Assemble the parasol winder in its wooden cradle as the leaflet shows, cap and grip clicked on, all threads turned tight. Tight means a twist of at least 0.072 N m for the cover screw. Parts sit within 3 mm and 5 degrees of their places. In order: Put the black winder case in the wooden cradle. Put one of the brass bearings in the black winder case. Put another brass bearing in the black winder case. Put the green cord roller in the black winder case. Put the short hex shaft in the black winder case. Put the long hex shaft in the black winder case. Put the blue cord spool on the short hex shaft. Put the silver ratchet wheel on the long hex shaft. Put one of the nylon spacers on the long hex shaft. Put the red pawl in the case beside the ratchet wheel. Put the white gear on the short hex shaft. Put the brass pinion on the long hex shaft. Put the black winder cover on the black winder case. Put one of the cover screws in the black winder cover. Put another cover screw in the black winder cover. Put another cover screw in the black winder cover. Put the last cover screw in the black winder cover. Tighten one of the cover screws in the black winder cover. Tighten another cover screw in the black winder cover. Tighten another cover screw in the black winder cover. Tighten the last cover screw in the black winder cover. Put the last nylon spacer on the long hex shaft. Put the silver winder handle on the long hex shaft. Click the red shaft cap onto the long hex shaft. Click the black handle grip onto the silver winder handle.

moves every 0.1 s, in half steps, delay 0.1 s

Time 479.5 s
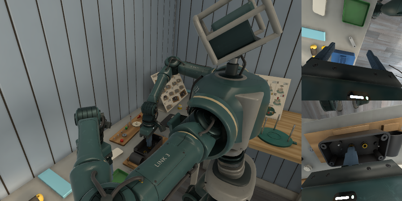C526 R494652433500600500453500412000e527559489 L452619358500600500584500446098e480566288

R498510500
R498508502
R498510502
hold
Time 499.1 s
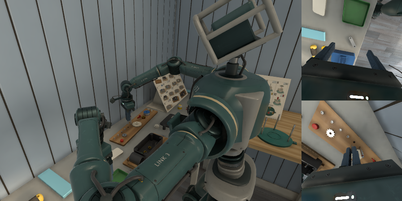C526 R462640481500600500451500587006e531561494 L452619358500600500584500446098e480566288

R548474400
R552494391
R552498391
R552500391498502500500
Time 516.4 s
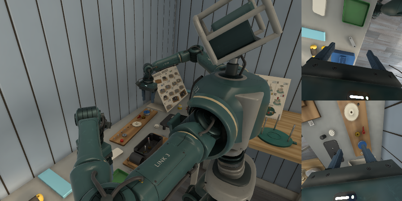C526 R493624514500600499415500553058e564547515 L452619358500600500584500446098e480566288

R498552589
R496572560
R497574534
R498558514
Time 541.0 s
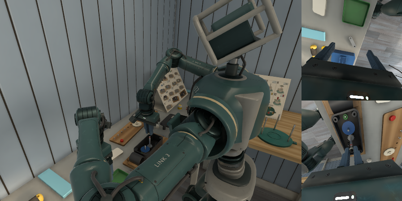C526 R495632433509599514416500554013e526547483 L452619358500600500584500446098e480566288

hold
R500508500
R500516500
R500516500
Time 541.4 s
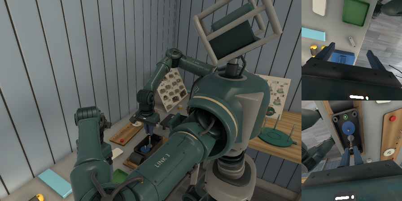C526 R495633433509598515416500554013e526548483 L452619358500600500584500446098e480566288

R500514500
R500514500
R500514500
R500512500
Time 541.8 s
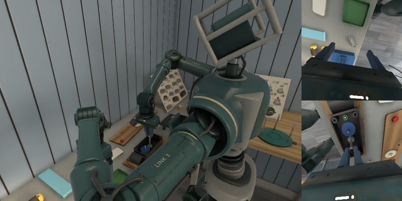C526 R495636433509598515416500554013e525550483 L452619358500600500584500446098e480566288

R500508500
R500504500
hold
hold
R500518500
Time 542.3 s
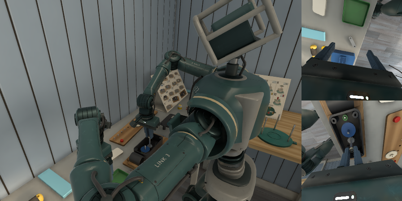C526 R495637433509598515416500554013e525551483 L452619358500600500584500446098e480566288

R500536500
R500542500
R500538498
R500536500
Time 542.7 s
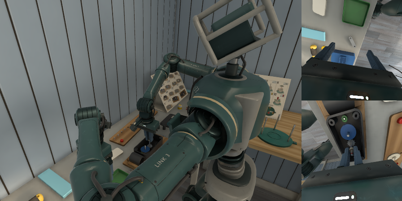C526 R495643433509598515416500554013e524554482 L452619358500600500584500446098e480566288

R500530500
R500526500
R500520500
hold
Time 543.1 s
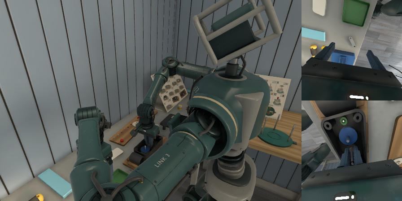C526 R495650433509598515416500554013e522558481 L452619358500600500584500446098e480566288

R500502500
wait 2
R500502500500500500510
R500502500500500500508
hold
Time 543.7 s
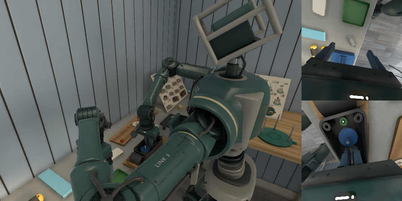C526 R495651433509598515416500554013e522559481 L452619358500600500584500446098e480566288

hold
R500486500
R500460500
R500430500
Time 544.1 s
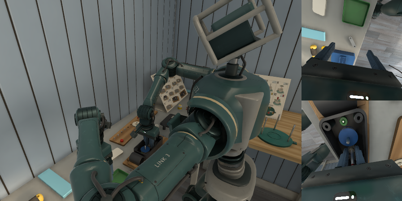C526 R495650433509598515416500554021e522559481 L452619358500600500584500446098e480566288

R500404500
R493408521498488500503e527442521
R483436558498466500500e536462540
R473468591498446500500e545486560
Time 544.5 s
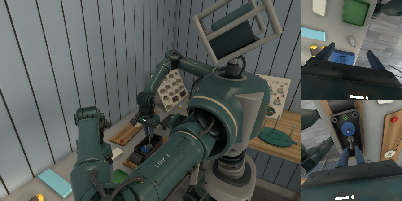C526 R494633434508599515414500551023e526548484 L452619358500600500584500446098e480566288

R468490608496436501500e550504567
R468498612494432501500
R468502612494428501500
R468502612492428501500
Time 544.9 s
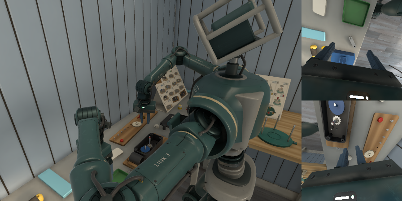C526 R488628456502599514400500509024e537547498 L452619358500600500584500446098e480566288

R468502612490430498500
R468500612490430496500
R470502613492428497500
R470500613495426495500
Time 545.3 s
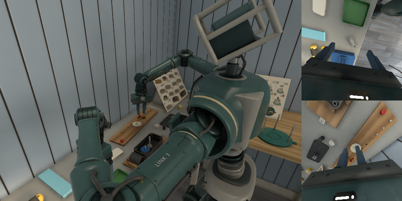C526 R481628480497600506409500458024e548553508 L452619358500600500584500446098e480566288

R470502613495428495500
R470506609497430495500
R473512603498434498500
R478528584500446498500
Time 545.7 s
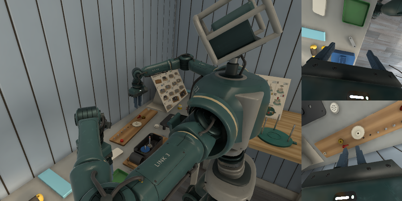C526 R475629505499600500442500418024e549560510 L452619358500600500584500446098e480566288

R485552556500462498500
R491562529500478500500
R494552511502490502500
R497530504
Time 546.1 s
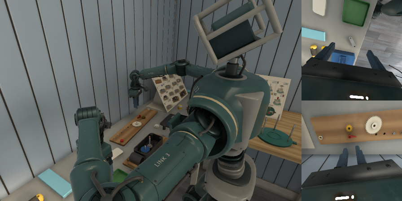C526 R472638518501600499468499405024e544568508 L452619358500600500584500446098e480566288

R500512500
hold
hold
hold
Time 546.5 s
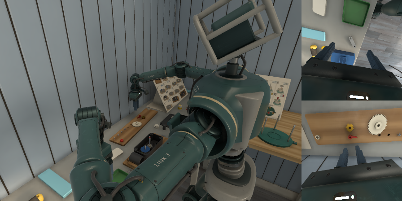C526 R472642518500600500470500405024e544570507 L452619358500600500584500446098e480566288

R511518496
R524536492
R526544492e514512512
R519542495e507510505 Le500500500
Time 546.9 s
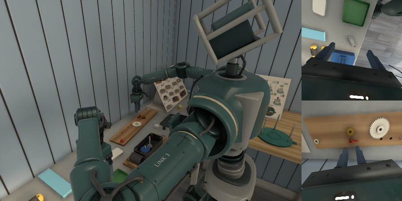C526 R475647517500600500470500405024e546571509 L452619358500600500584500446098e480566288

R511538498
R504530499
R500520498
hold
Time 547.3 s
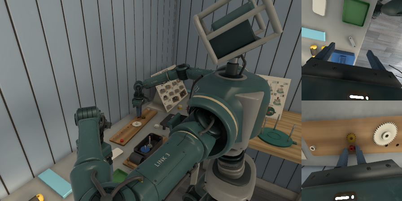C526 R477655517500600500470500405024e547574509 L452619358500600500584500446098e480566288

hold
R500498500500500500476
hold
hold
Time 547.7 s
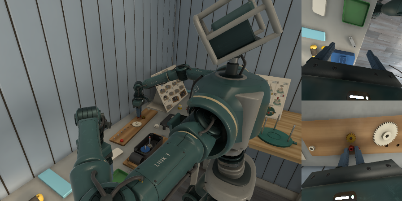C526 R477655517500600500470500405014e547574509 L452619358500600500584500446098e480566288

hold
hold
hold
R500472500
R502438498
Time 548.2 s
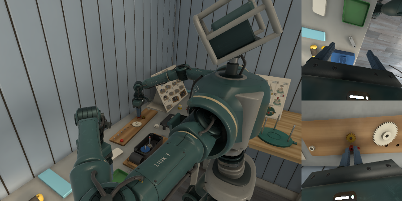C526 R477654517500600500470500405012e547574509 L452619358500600500584500446098e480566288

R505408485500506500500
R512396465500512498500
R520408436500522498500
R531432410498532500500
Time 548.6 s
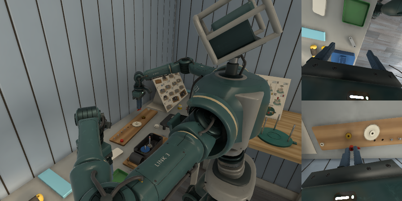C526 R478635512500600501464501407012e551565512 L452619358500600500584500446098e480566288

R538464393498538500500e517460505
R541488385498542498500
R542500379498542498500
R540500379498542500500
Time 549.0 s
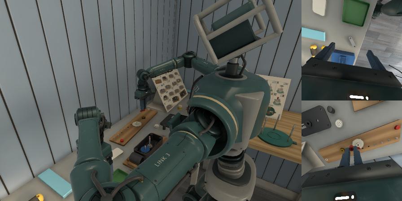C526 R486628488500600500439500421012e555556513 L452619358500600500584500446098e480566288

R539500381500542500500
R542500379500544500500e469480477
R542500379498544500500e462476470
R539502381498542500500
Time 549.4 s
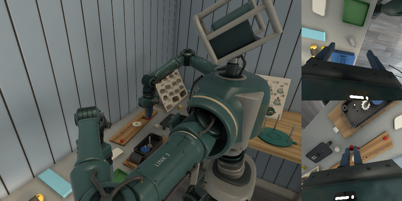C526 R495628463500600501417500444012e550552510 L452619358500600500584500446098e480566288

R539510387498540500500
R535524398498538500500
R522554437498524500500
R508578475500510500500
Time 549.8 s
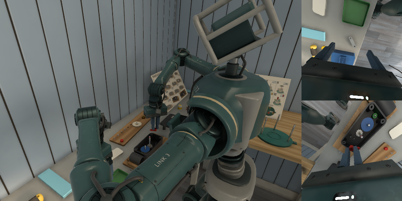C526 R503632440500600500405500468012e540550501 L452619358500600500584500446098e480566288

R503572496
R500550500
R500526500
hold
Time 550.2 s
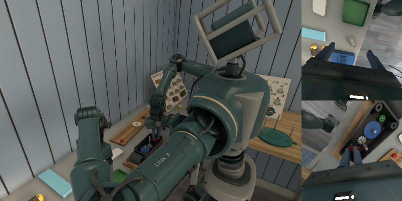C526 R503645438500600500404500470012e535558498 L452619358500600500584500446098e480566288

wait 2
R500500500
R500504500498500498500
R500510500
R500514500e496502497
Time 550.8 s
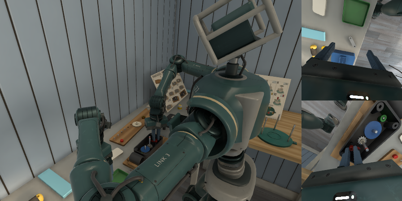C526 R503646438500600500404500470012e535559498 L452619358500600500584500446098e480566288

R500512500
R500508500
R500506500
hold
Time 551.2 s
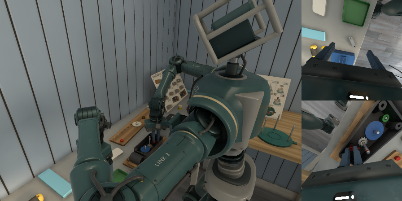C526 R503648438501600499404501470012e534560498 L452619358500600500584500446098e480566288

hold
hold
R500506500
R500514500
R500514500
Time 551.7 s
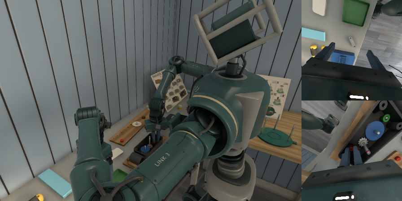C526 R503649438501600499404501470012e534560498 L452619358500600500584500446098e480566288

R500510500
R500506500
hold
hold
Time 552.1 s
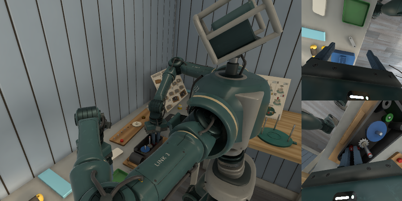C526 R503652439501600499404501470012e533562497 L452619358500600500584500446098e480566288

R500502500500498500510
R500502500500498500506
R500502500500500500500
hold
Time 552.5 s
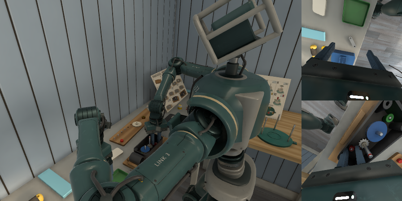C526 R503652438501600499405501470019e533562497 L452619358500600500584500446098e480566288

R500486500
R500460502
R498430502502500502500
R498404502
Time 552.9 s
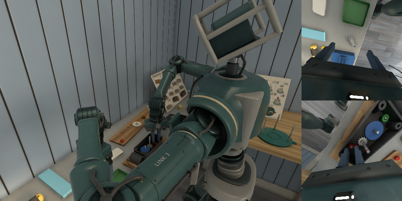C526 R503646439500600500405500470018e534560498 L452619358500600500584500446098e480566288

R488408522500500500514
R468438560
R453472590
R447492601e534504528
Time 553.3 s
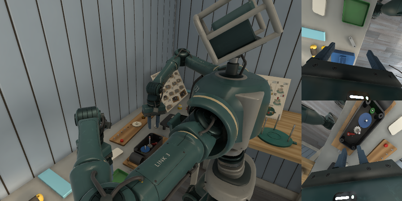C526 R499630447500600500405500470032e541550502 L452619358500600500584500446098e480566288

R445500605e525508520
R444500607
R444502607
R447502603
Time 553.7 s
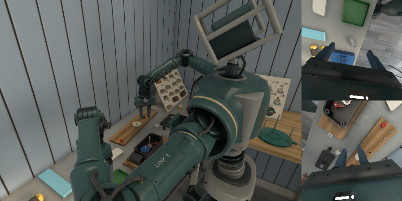C526 R487629470500600499405500470032e547552508 L452619358500600500584500446098e480566288

R447506601
R450512595
R457528580
R469550556
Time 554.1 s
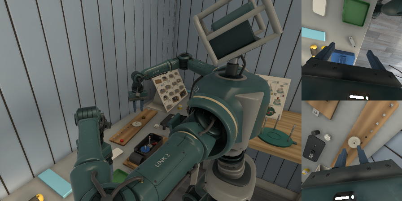C526 R476631491500600499405500470032e547557509 L452619358500600500584500446098e480566288

R483558532
R492550513
R497532504
hold
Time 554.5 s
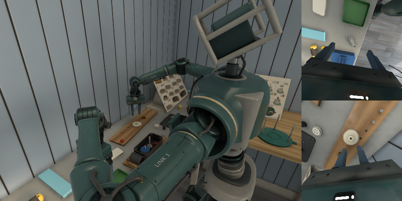C526 R473642497500600499405500470032e544565507 L452619358500600500584500446098e480566288

hold
hold
R500500500
R500504498
R504518488e496502497
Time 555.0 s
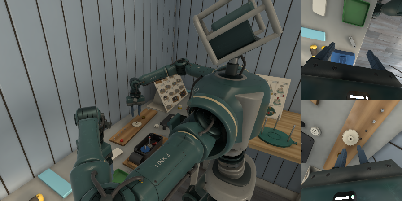C526 R473642497500600500405500470032e544565507 L452619358500600500584500446098e480566288

R506534477e493506495
R506542475
R505544481
R504538490
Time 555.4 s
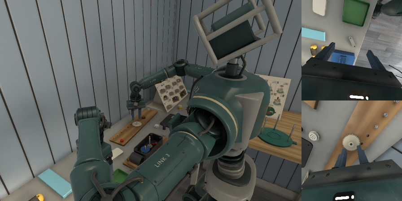C526 R474649493500600500405500470032e543567506 L452619358500600500584500446098e480566288

R500530498
R500516500
hold
R500500500
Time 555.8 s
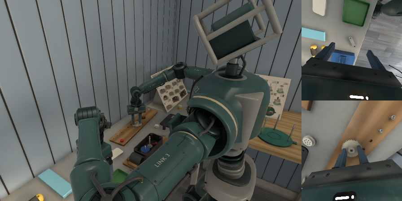C526 R474655492500600500405500470032e542571505 L452619358500600500584500446098e480566288

R500500500500500500468
hold
hold
hold
hold
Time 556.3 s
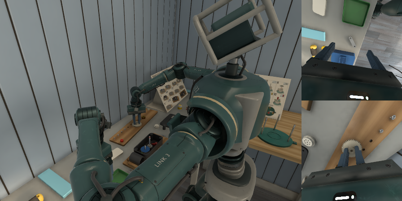C526 R474655492500600500405500470019e542571505 L452619358500600500584500446098e480566288

hold
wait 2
R500472500
R501440496
R503412482500498500500
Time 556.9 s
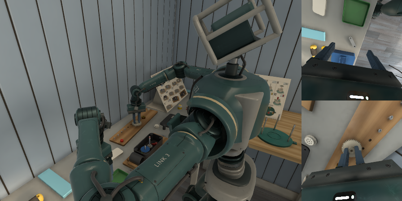C526 R474651492500600500405500470019e542570506 L452619358500600500584500446098e480566288

R508400463500496500500
R514406437500494500500
R520428412500492498500
R523456394500488498500e487462482
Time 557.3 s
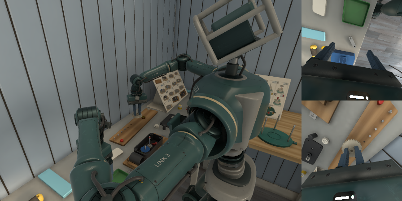C526 R476632482499600500406499467019e545559507 L452619358500600500584500446098e480566288

R527478385500486500500e476472474
R527492381498488500500e469482469
R527498381498488500500
R527500381498488500500
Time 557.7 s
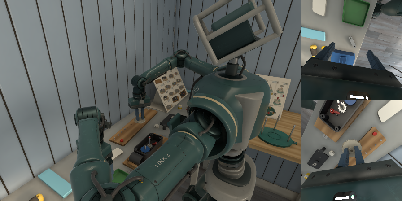C526 R482627457500600500409500458019e540552502 L452619358500600500584500446098e480566288

R527500381500488500500
R527500383500488500500
R523506392498488500500
R518534428498492500500
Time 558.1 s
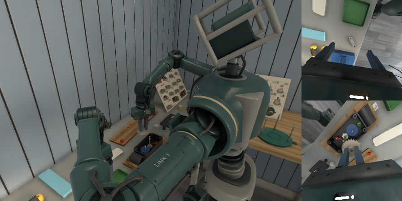C526 R488628432500600500413500450019e530551491 L452619358500600500584500446098e480566288

R508558465
R502560488e484526483
R500546498
R502524500500498500500
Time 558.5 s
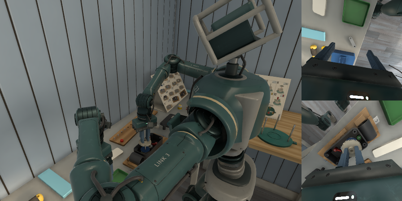C526 R489638424500600500415500448019e525555484 L452619358500600500584500446098e480566288

hold
R500500502
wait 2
R500502500
R500504502
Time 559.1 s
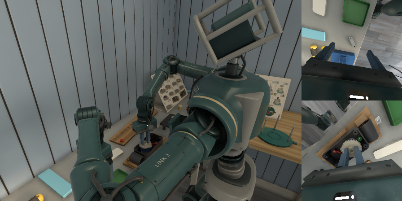C526 R489640424500600500415500447019e524557484 L452619358500600500584500446098e480566288

R500510502
R500516500
R500516500
R500512500
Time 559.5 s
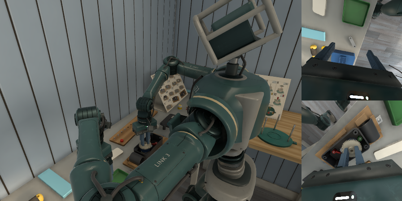C526 R489642424500600500415500447019e524558484 L452619358500600500584500446098e480566288

R500508500
hold
hold
hold
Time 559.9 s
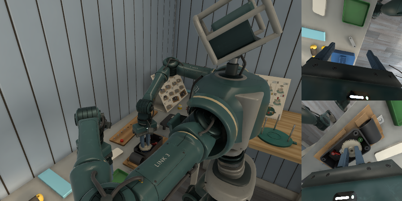C526 R489644424500600500415500447019e524559484 L452619358500600500584500446098e480566288

R500508500
R500518500
R500520500
R500516500
hold
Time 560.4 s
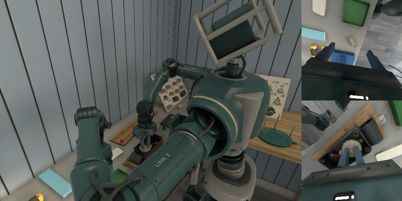C526 R489647425500600500415500447019e523561483 L452619358500600500584500446098e480566288

hold
hold
R500504500500500500510
R500504500500500500508
hold
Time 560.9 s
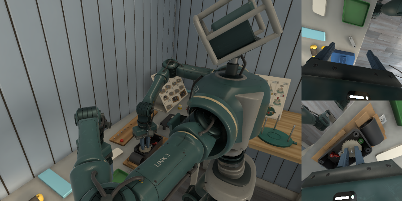C526 R489648425500600500415500447020e523561483 L452619358500600500584500446098e480566288

hold
R500484498
R500460500
R499432506500502500500
